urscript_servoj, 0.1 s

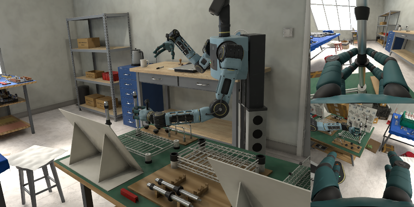R joints 5 53 42 113 -69 104 -134, 390 -349 418, 39 74 -55, 91 -40 11, 112, tips 19 -66 131, 19 66 131, -19 66 131, -19 -66 131. L joints 10 8 -7 78 103 -49 -5, 577 73 151, 59 -81 1, -81 -59 0, 13, tips 19 14 130, 19 -15 130, -19 -15 130, -19 14 130. Torso joints 751. Base. Camera 446 1678 627, 1 -96 -26, -100 0 -7
servoj([0.0917, 0.9194, 0.7317, 1.9660, -1.1957, 1.8091, -2.3404]) # right
rq_move(0) # right
set_thumb([0.019, -0.066, 0.131]) # right
set_index([0.019, 0.066, 0.131]) # right
set_middle([-0.019, 0.066, 0.131]) # right
set_ring([-0.019, -0.066, 0.131]) # right
servoj([0.1703, 0.1449, -0.1172, 1.3558, 1.7973, -0.8597, -0.0904]) # left
rq_move(225) # left
set_thumb([0.019, 0.014, 0.130]) # left
set_index([0.019, -0.015, 0.130]) # left
set_middle([-0.019, -0.015, 0.130]) # left
set_ring([-0.019, 0.014, 0.130]) # left
set_torso([0.751])
set_base([0.000, 0.000, 0.0000])

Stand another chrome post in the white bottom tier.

servoj([0.1751, 0.1371, -0.1121, 1.3272, 1.8061, -0.8684, -0.1182]) # left
rq_move(255) # left
set_thumb([0.019, 0.002, 0.125]) # left
set_index([0.019, 0.005, 0.121]) # left
set_middle([-0.019, 0.006, 0.121]) # left
set_ring([-0.019, -0.004, 0.121]) # left
set_base([0.000, 0.000, -0.0004])
